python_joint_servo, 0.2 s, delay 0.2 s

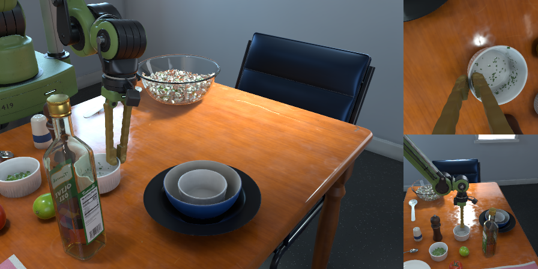R joints 4 29 143 -9 90 5, 658 -81 56, -2 -16 -99, -14 -98 16, 3. Torso joints 174. Camera 1268 -532 523, -55 68 -49, 77 63 0
arm.servo_j([0.065, 0.509, 2.503, -0.162, 1.566, 0.082])
arm.gripper.move(0.003)
torso.move(0.174)

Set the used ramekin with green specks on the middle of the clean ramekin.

arm.servo_j([0.050, 0.450, 2.363, -0.164, 1.568, 0.097])
arm.gripper.move(0.000)
